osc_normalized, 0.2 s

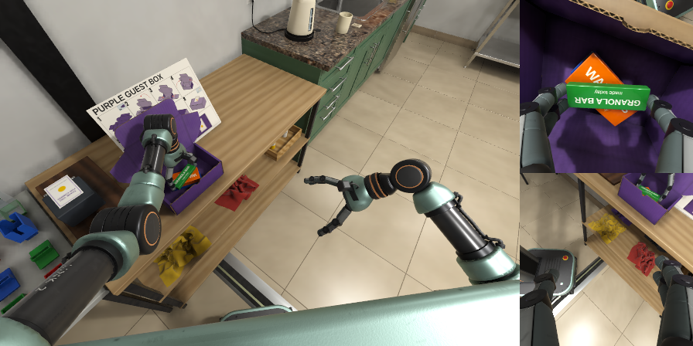R 404 -182 983, 14 67 -73, 98 1 20, 126, tips 0 -74 145, 12 73 147, -12 73 147. L 644 232 856, 0 0 -100, -86 50 0, 104, tips 0 63 146, 12 -58 147, -12 -58 147. Base. Head -7 54. Camera 144 20 1533, 57 -9 -82, -12 -99 2

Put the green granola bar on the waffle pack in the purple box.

[0.000, 0.000, 0.000, 0.000, 0.000, 0.000, -1.00, 0.000, 0.000, 0.000, 0.000, 0.000, 0.000, 0.000, 0.000, 0.000, 0.000, 0.000, 0.000, 0.000, 0.000, 0.000, -0.73, 0.000, 0.075, -0.010, 0.000, -0.068, -0.007, 0.000, -0.068, -0.007, 0.000, 0.000, 0.000, 0.000, 0.000]
